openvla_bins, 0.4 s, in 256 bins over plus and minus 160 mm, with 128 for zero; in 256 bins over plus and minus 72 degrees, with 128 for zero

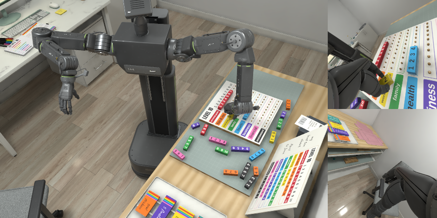R -426 -19 1422, 8 66 75, -21 74 -64, 81, tips 13 -10 103, 18 89 104, 3 90 105, -11 90 102, -24 88 86. L 355 35 1545, 8 67 74, 27 70 -66, 7, tips 12 -25 104, 13 -54 105, 6 -36 57, -8 -31 52, -18 -33 46. Base. Camera 2099, -8 -66 -75

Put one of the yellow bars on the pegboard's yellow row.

128 128 128 128 128 128 255 128 128 128 128 128 128 128 128 128 128 128 128 128 128 128 139 102 157 124 94 90 0 128 128 128 128 128 128 128 128 128 128 128 128 128 128 128 128 128 128
